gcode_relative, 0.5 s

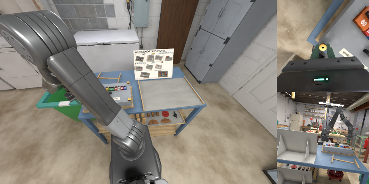R 386 326 105, 0 -1 -100, 65 -76 0, 25. Camera -91 -12 667, 66 -12 -74, -18 -98 0

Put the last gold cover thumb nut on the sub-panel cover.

G91 G1 X0.1 Y0.1 Z-5.9 A0.0 B0.0 C0.0 S0.3
